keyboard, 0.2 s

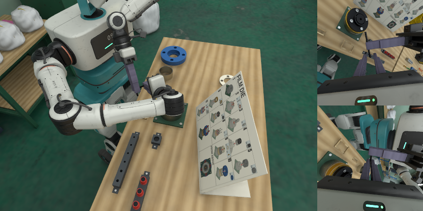R -65 589 564, -38 50 78, -22 -86 45, 6. L -108 592 548, 20 86 -46, 38 -50 -78, 26. Base. Camera 824, -2 79 61, 100 3 0

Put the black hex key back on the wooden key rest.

R> x6 L> a3 r14 w8
